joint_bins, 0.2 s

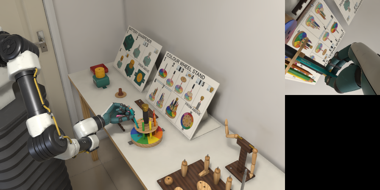R joints -45 35 100 -97 -51 52, 263 -461 955, 37 -93 -1, 93 37 4, 7, tips 15 36 124, 24 58 126, 6 57 125, -10 40 64, -22 39 57. Torso joints 451. Base. Camera -662 -943 1746, 76 35 -55, 38 -92 -5

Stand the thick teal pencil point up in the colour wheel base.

128 130 129 135 132 126 10 128 128 128 128 128 128 128 128 128 128 128 128 128 128 128 128 128 128 128
